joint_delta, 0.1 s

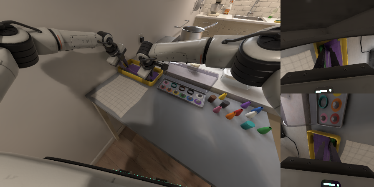R joints 102 -6 -116 61 -97 64 9, 643 38 41, 52 -7 -85, -76 43 -49, 20. L joints 102 28 -120 58 -70 46 -89, 723 220 42, 47 -18 -86, 78 -36 50, 20. Torso joints 338. Base. Head 10 48. Camera 148 14 425, 66 12 -74, 17 -98 0

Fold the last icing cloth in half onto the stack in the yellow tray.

R503501501506500502503500 L504504499508498500504500 B500500500
